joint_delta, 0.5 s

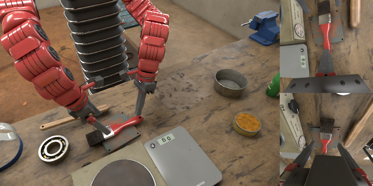R joints 64 32 -32 -4 25 -26 85, 632 -222 88, 0 34 -94, -100 0 0, 80. L joints -47 14 26 17 52 -32 119, 633 -86 61, 16 -32 -93, -99 0 -17, 0. Torso joints 783. Camera 1035 -269 614, -63 30 -72, 46 89 -3

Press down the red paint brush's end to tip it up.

L498493491494488514486500
